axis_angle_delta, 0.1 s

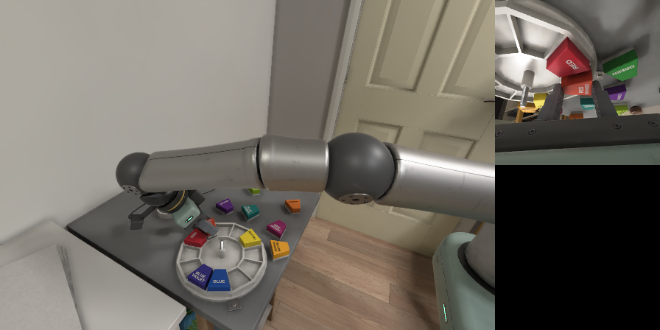R 642 173 868, -28 -48 -83, 87 -50 0, 39. Base. Camera 353 525 1302, 40 -76 -51, -88 -48 3

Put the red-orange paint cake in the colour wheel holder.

position: -0.1 0.0 -0.9; gripper: 3.6
base: 0.0 0.0 0.0
